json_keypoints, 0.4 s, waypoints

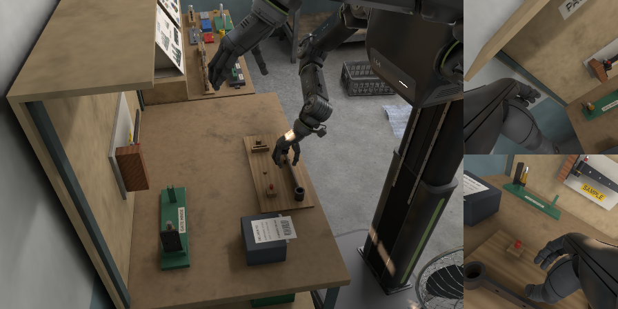R 349 -103 89, 5 24 -97, 98 -19 0, 31, tips 13 18 105, 20 61 106, 5 61 105, -9 34 56, -18 33 50. L 563 111 574, 0 0 -100, -100 0 0, 81, tips 13 10 103, 18 -89 104, 3 -90 105, -11 -90 102, -24 -88 86. Base. Camera 742 716 941, -18 -72 -67, -96 28 -4
{"right": {"points": [343.5, -131.5, 205.3, 324.1, -98.2, 88.8, 374.3, -107.9, 88.9], "thumb": [12.8, 17.5, 104.5], "index": [20.0, 61.4, 105.8], "middle": [5.0, 61.2, 105.5], "ring": [-8.6, 33.7, 55.6], "little": [-18.1, 33.0, 50.2]}, "left": {"points": [563.5, 110.9, 694.1, 512.9, 111.0, 574.3, 613.5, 111.0, 574.0], "thumb": [12.7, 10.3, 103.3], "index": [17.7, -89.0, 104.3], "middle": [3.3, -89.5, 105.2], "ring": [-10.5, -90.1, 102.1], "little": [-23.6, -87.9, 85.7]}, "base": [0.0, 0.0, 0.000]}

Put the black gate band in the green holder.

{"right": {"points": [324.9, -117.2, 190.8, 304.7, -82.1, 74.9, 355.5, -90.3, 75.0], "thumb": [13.0, 17.6, 104.5], "little": [-17.9, 33.0, 50.3]}, "left": {"points": [563.5, 111.0, 694.1, 513.0, 110.9, 574.2, 613.6, 111.0, 574.0]}, "base": [0.0, 0.0, -0.001]}
